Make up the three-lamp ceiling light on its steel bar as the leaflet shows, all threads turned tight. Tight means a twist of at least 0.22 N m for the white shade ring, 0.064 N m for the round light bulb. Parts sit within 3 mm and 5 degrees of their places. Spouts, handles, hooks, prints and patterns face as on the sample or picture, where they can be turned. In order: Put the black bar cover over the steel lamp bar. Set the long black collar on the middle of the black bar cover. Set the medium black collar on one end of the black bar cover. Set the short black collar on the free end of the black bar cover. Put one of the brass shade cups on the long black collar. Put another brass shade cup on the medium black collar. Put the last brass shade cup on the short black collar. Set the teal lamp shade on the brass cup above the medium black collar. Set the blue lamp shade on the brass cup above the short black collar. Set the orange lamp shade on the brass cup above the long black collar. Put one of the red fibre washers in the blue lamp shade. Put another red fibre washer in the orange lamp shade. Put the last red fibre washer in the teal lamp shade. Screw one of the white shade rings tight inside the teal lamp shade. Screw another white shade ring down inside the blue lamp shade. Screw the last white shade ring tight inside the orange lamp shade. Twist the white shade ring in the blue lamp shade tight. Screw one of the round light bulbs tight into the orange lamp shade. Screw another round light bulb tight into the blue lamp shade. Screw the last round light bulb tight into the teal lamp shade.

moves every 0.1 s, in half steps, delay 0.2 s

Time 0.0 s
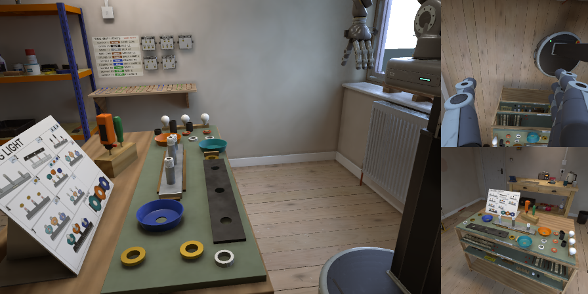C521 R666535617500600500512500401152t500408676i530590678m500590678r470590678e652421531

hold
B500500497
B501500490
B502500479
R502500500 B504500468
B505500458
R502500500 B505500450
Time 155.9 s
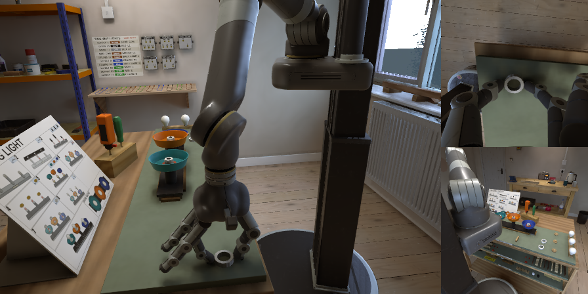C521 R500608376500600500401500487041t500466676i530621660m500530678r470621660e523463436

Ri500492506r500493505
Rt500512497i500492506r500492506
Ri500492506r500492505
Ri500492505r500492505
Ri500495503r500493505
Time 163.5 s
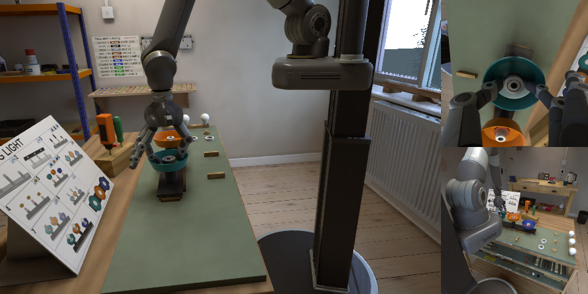C521 R459585459500600500407500463045t500465676i530610669m500533678r470609669e505432486

R500500500500394500500i500505496r500507495
R500500500500394500500i500504496r500504496
R502500500500396500500i500503498r500502498
R502500500500396500500r500503497
R500500502502396500500r500503497
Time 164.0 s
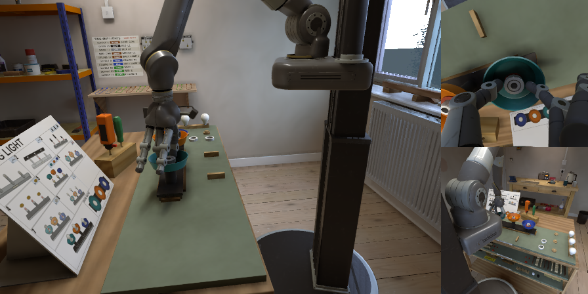C521 R459585459500600500484500401046t500464676i530622659m500533678r470622659e500433496

R500500502500394500500
R500500500500394498500r500503497
R500500500500398500500r500503497
R500500500500408500500r500503497
R502500500500424500500
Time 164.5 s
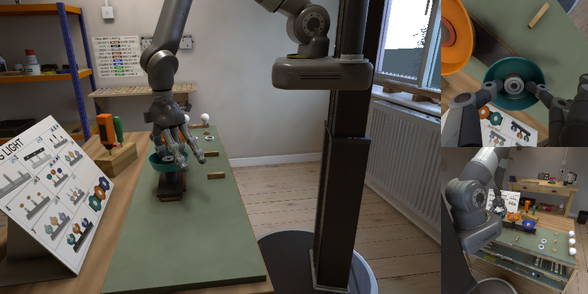C521 R460585459500600500576500435046t500464676i530624657m500533678r470619662e496437507

R500500502500456500500r500503497
Rr500503497
Rr500503497
hold
Rt500504500m500496500r500509492
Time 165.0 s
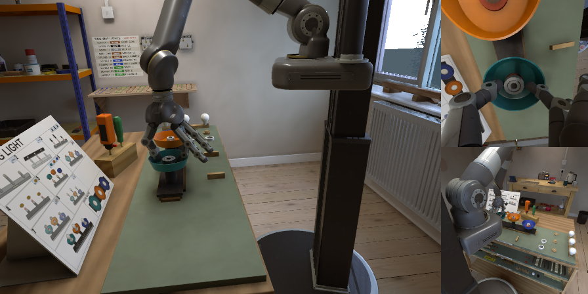C521 R460585459500600500599500486046t500464676i530624657m500533678r470617664e495439511

R500500500500502500500m500495500
R500500500500504500500t500504500m500495500
R500500500500510500500t500499500m500495500r500506495
R502500500500522500500t500502500m500496499
R500500500500556500500t500508498i500495504m500489496r500501499
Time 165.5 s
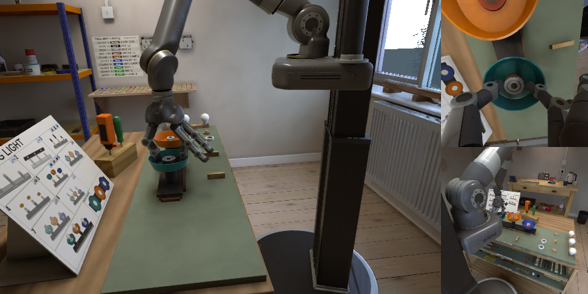C521 R460585459500600500599500484040t500467676i530624657m500530678r470620661e495439511

R500500498500588500500t500513497i500493506m500482494r500495504
R500498498500602500500t500514496i500492506m500481494r500491508
R498498498500606500500t500514496i500492506m500481494r500491507
R498498498500606500500i500492506r500494505
R498498500500604500500i500492505r500495504
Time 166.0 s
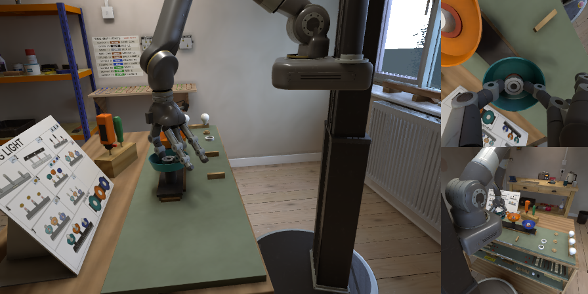C521 R460585459500600500572500430035t500468676i530618662m500527677r470616664e497437506

R498498500500604502500i500492505
R498498500500606502500i500492505
R498498500500604500500i500492505r500499501
R498498502500604500500i500492505r500499501
R498498502500606500500e518492457
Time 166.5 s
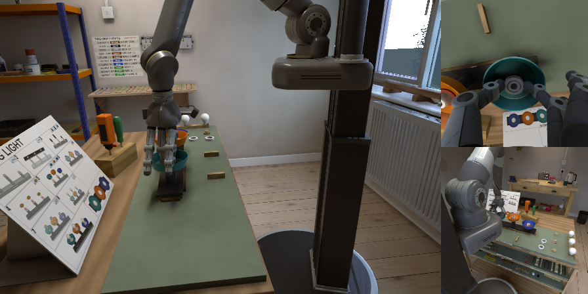C521 R460585459500600500478500403035t500469675i530606671m500527677r470609670e500433496

R498498502500606500500
R499498504500604500500
R501498504500604500500
R501498504500606500500
R501498504500604500500
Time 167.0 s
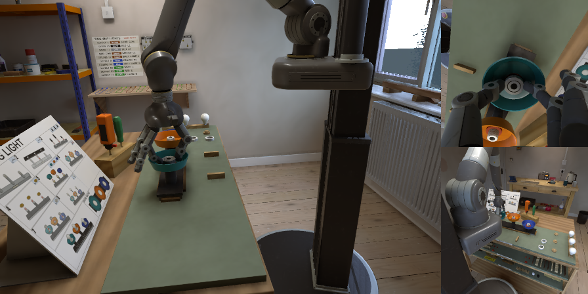C521 R459585459500600500405500468035t500469675i530598675m500527677r470607671e505432485

R501498504500592500500
R503498504500576498500
R503498504500544498500
R503498504502514500500
hold
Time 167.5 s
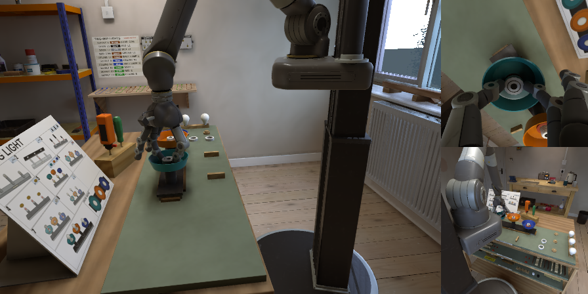C521 R459585459500600499417500556035t500469675i530598675m500527678r470607671e509432476

hold
R503498504500494500500t500510497m500485495
R503498504500492500500t500503499m500495499
R503498504500484498500t500499500m500501500
R502498502500470498500t500498500m500502500
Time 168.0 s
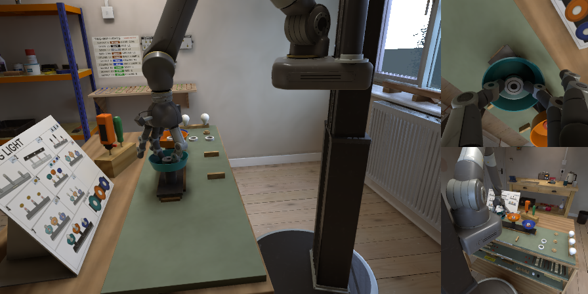C521 R459585459499600500421500561035t500469675i530598675m500527678r470607671e510432474

R502500502500444500500t500497500m500503500
R502500502500416500500m500503500
R502500500500402500500t500498500
R500500498500396500500t500499500i500505497m500502500r500503498
R500500498500394500500i500511494m500502500r500507495
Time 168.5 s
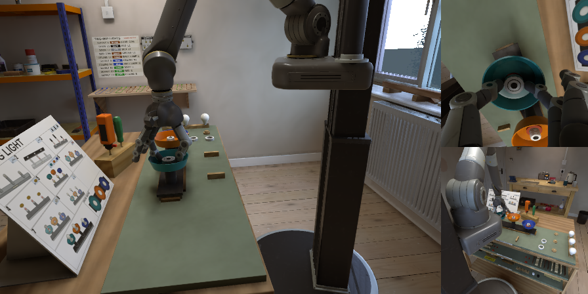C521 R459585460500600500403500523042t500465676i530598675m500531678r470607671e508432479

R500500500500394500500i500515491r500508494
R502500500500396498500i500513492r500506495
R502500500500396498500i500508494r500505496
R500500500500394500500i500506495r500509493
R502500500500394500500i500506495r500510492
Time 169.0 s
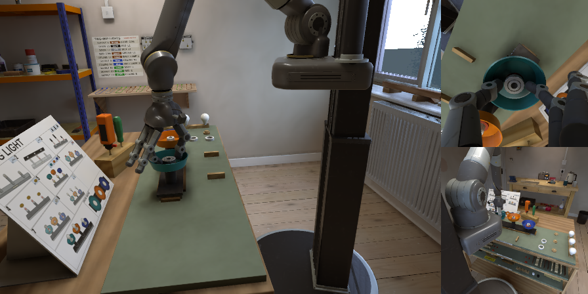C521 R459585459500600500430500429045t500464676i530612667m500533678r470612667e503432490

R502500500500396500500
R500500502500396500500i500504497m500501500
R502500502500396500500r500503497
R502500500500396500500i500501499
R500500500500394500500i500501499r500504497
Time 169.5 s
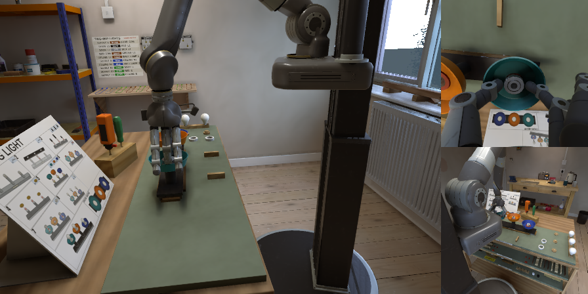C521 R460585459500600500534500406046t500464676i530621660m500533678r470620661e498435502

R500500500500396500500
R500500502500408500500
R500500502500424500500r500501499
R500500500500456500500
hold
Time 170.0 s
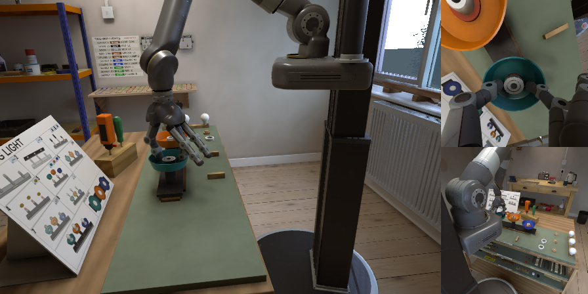C521 R460585459500600500594500467046t500464676i530622659m500534678r470623658e495438510

R500500500500500500500
hold
Rt500504500i500502498m500496500r500501499
R500500500500502500500t500505500m500495500
R502500500500504500500
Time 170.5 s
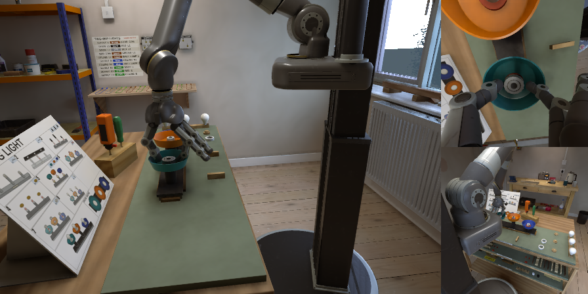C521 R460585459500600500599500486046t500464676i530623659m500534678r470623658e495439511

R502500500500510500500t500499500m500495500r500501499
R500500500500522500500t500501500m500499500
R500500500500556500500t500506499i500498502m500493498r500498502
R500500500500590500500t500512497i500493506m500486495r500493506
R500500500500604500500t500515496i500493506m500480493
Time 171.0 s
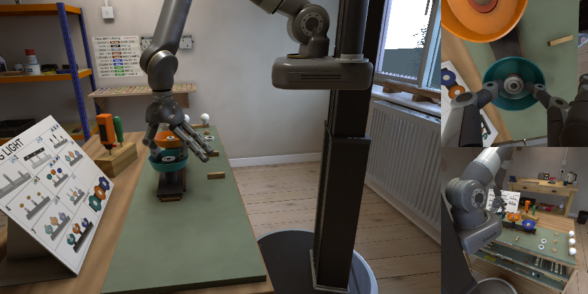C521 R460585459500600500596500471039t500467676i530624657m500529678r470625657e495439510

R500500500500604500500i500492506r500492506
R500498500500604500500i500492506m500480494r500492506
R500498500500606500500i500492506r500492506
R500498500500606500500i500492505r500492505
R500500500500604500500i500492505r500492505
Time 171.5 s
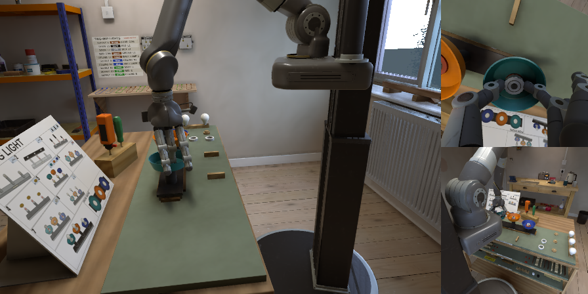C521 R460585459500600500528500404036t500469676i530614666m500528678r470614666e498435502

R498500500500604500500i500492505r500492505
R498498500502606500500i500492505r500492505
R498498502502604500500
R500500502500604500500
R500500502500604500500
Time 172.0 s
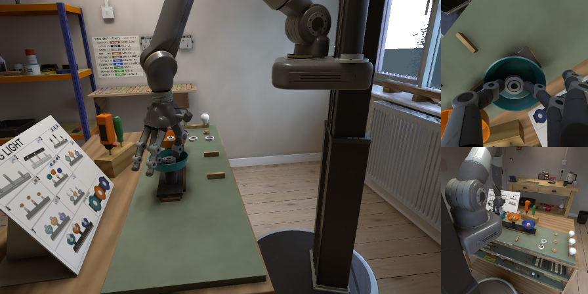C521 R459585459500600500433500426035t500469676i530601674m500528678r470602674e502433492

R500498502500606500500
R500498502500606500500
R501500504500602500500
R501498504500592500500
R500498502502578500500
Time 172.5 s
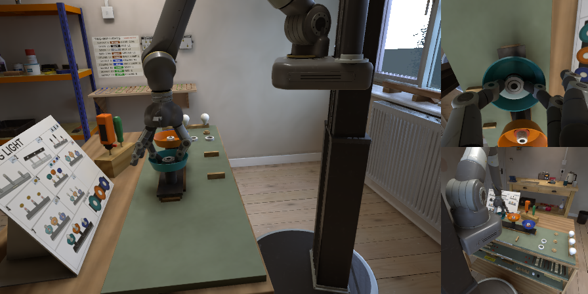C521 R459585459500600500402500518035t500469676i530599675m500528678r470600675e506432482

R500500502502544500500
R502498502500514500500
hold
R500500502500498500500
Rt500510497m500485495r500499500
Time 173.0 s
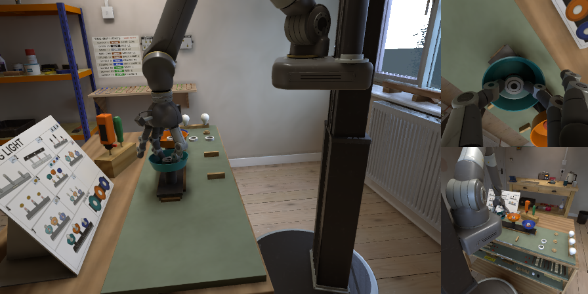C521 R459585459500600500421500562035t500469676i530599675m500527678r470600675e509432475

R502498502500496500500t500504499m500495499
R502498502500492500500t500499500m500501500r500501500
R500498502500484500500t500498500m500502500r500501500
R500498502500472500500t500497500m500503500
R500496500500446500500t500497500m500503500
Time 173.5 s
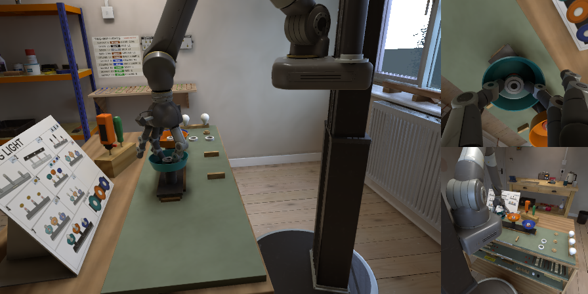C521 R459585459500600500419500558038t500467676i530599675m500529678r470600675e509432475

R500496500500418500500t500497500
R500498500500402498500t500499500i500505497m500502500r500504497
R500500500500396498500i500514491m500502500r500513492
R500500498500396500500i500519487r500519487
R502500498500396500500
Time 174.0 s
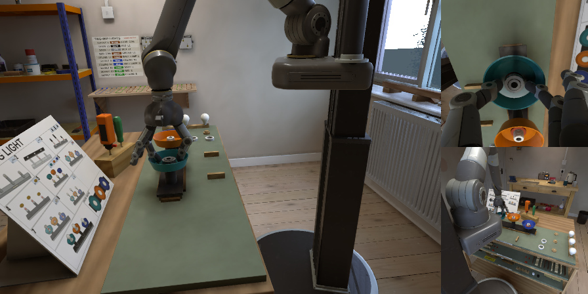C521 R459584460500600500400500493045t500464676i530602673m500532678r470601674e507431482

R502500500500396500500i500512491r500512491
R500500502500394500500i500507494r500508494
R500500500500394500500i500505496
R502500500500396500500r500502498
R502500500500396500500i500504496
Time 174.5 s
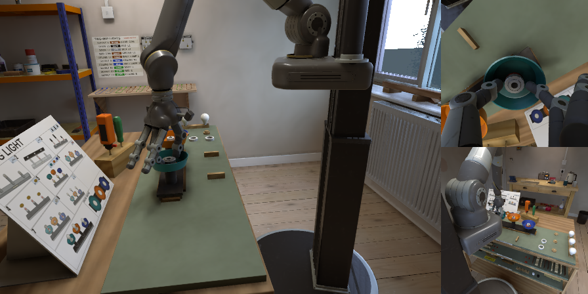C521 R459584459500600500455500411046t500464676i530622659m500534678r470623658e502432492

R500500500500396500500i500502498
R500500500500396500500r500503497
R500500500500396500500i500503497
R500500502500394500500
R500500502500396500500
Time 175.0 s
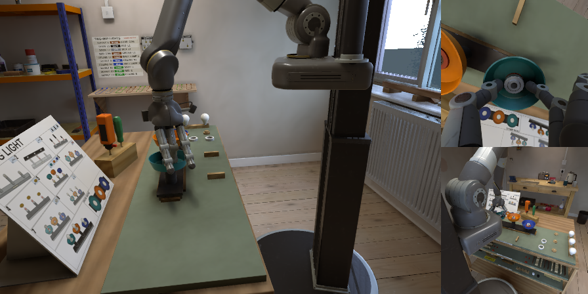C521 R460584459500600500553500415046t500464676i530622659m500534678r470622659e498435503

R502500502502408500500
R500502500500424500500
R500502500500456500500
R500500500500486500500
hold
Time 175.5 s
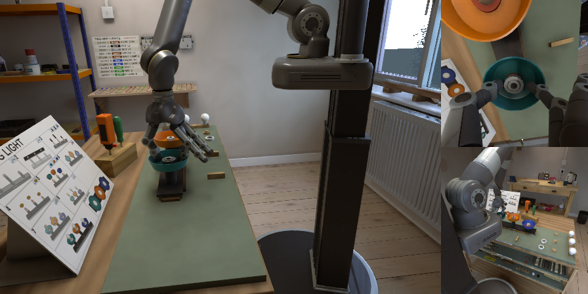C521 R460585459500600500599500484046t500464676i530623659m500534678r470622659e495439511

hold
R500502502500504500500t500504500i500502498m500496500r500503497
R500502502500506500500t500505500m500495500
R500502500500510500500t500505500m500495500
R500500500500522500500t500499500m500495500r500503497
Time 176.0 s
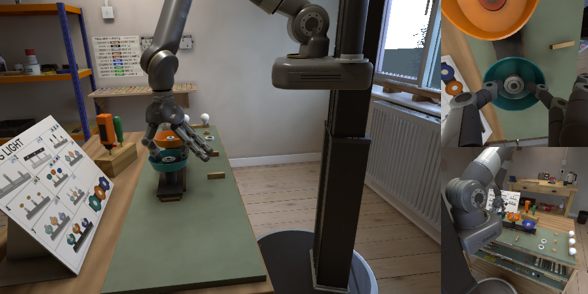C521 R460585460500600500599500485043t500466676i530622659m500532678r470622660e495439511

R502500500500556500500t500503499m500496499
R502500500500588500500t500508498i500500499m500489497r500500499
R500500498500602500500t500514496i500496503m500482494r500496503
R498500498500606500500t500514496i500493505m500481494r500494505
R498500498500606500500t500515496i500494505m500480493r500494504
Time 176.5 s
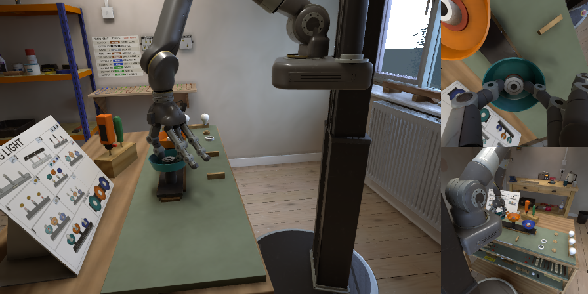C521 R460585459500600500578500438036t500468676i530619662m500528678r470619662e496437508

R498498500500604500500t500514496i500496503r500496503
R498498500500604500500r500496502
R498500500500606500500i500498501r500494504
R498498500500606500500
R498498502500604500500r500494503
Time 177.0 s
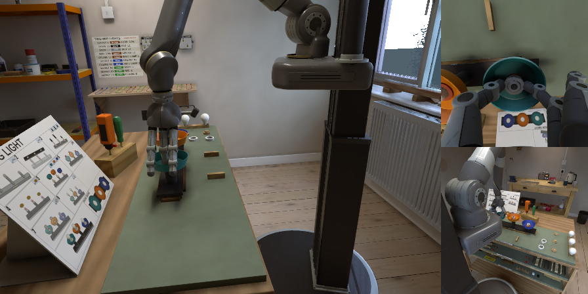C521 R460585459500600500488500401035t500469675i530610669m500527678r470609669e499434498

R498498502500604500500i500496502r500497502
R498498502502606500500i500495503r500497501
R499500504502604500500i500495503r500497502
R501500504500604500500i500495503r500498501
R501498504500606500500r500497501
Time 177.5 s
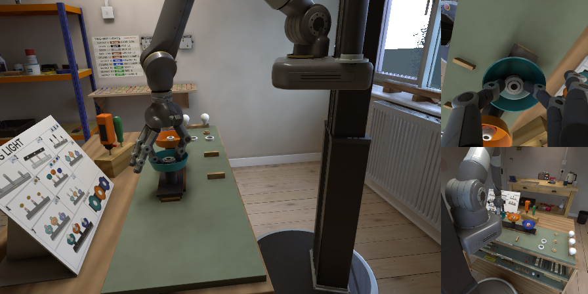C521 R459585459500600500409500459035t500469675i530604672m500527678r470603673e503432488

R501498504500604500500
R501500504502592500500
R503498504502576500500r500496501
R503498504500544500500
R503500504500514500500
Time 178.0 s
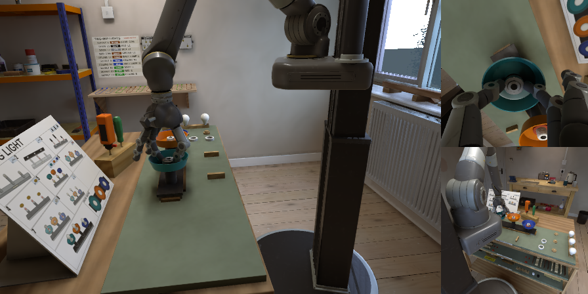C521 R459585459500600500413500550035t500469675i530601674m500527678r470599675e508432478

hold
hold
R500500500500500500500
hold
hold
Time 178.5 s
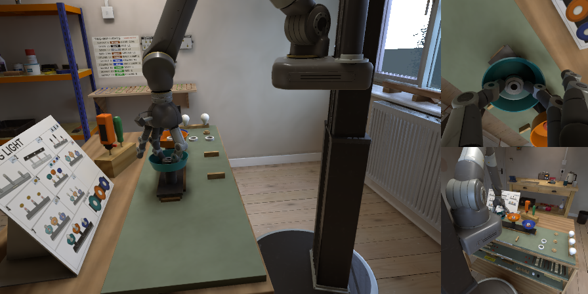C521 R459585459500600500421500561035t500469675i530601674m500527678r470595676e509432476

hold
R503498504500496500500t500508498m500488497
R503498504500492500500t500501500m500498500
R503498504500486500500t500499500m500501500
R503496504500472500500t500498500m500502500
R502496502500444500500t500497500m500503500
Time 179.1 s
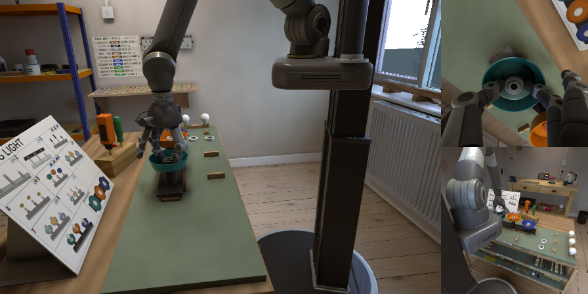C521 R459585459500600500419500559036t500469676i530601674m500528678r470595676e509432476

R500496500500418500500t500497500
R498498500500404500500i500502499m500503499r500502499
R500500498500398500500t500499500i500510494r500512494
R500500498502394500500i500513491m500502500r500520489
R500500500502394500500i500513491r500517490
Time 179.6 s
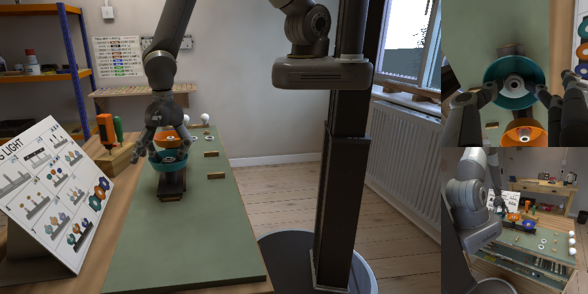C521 R459585460499600500400499503044t500465676i530601674m500532678r470595675e506431483

R502500500500396498500i500512491r500514490
R502500500500396498500i500511491r500511492
R500500500500396500500r500508494
R502500500500394500500i500505496r500505496
R502500500500394500500
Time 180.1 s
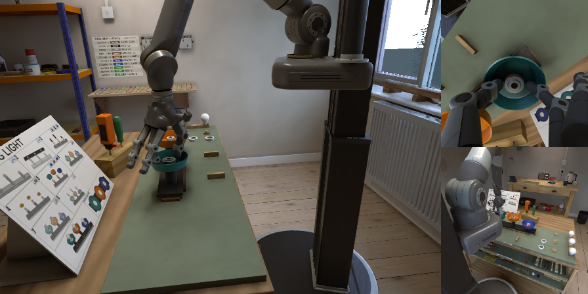C521 R459584459500600500446500416046t500465676i530619662m500534678r470619661e502433493

R500500502500396500500i500501499r500502498
R500500502500396500500
R500500500500396500500t500499500
R500500500500394500500i500504496r500503497
R500500502500396500500i500505496
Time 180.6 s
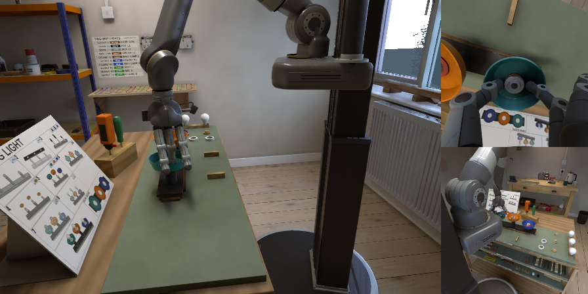C521 R460585459500600500544500410046t500465676i530622659m500534678r470622659e498435503

R500502502500408500500
R500502500500424500500i500503497
R502502500500456500500r500504496
hold
hold
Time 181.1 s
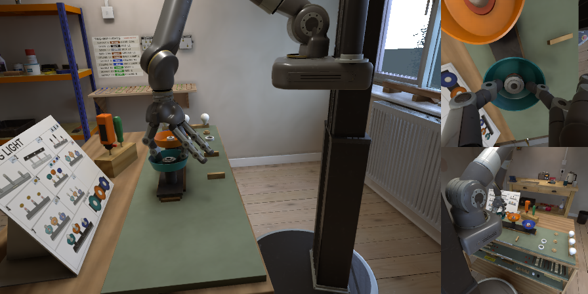C521 R460585459500600500598500480047t500464676i530625657m500534678r470622659e495439511

hold
R500500500t500505500m500495500r500503498
R500502500500504500500
R500502500500510500500t500505500m500495500
R500500500500522500500t500500499m500495500
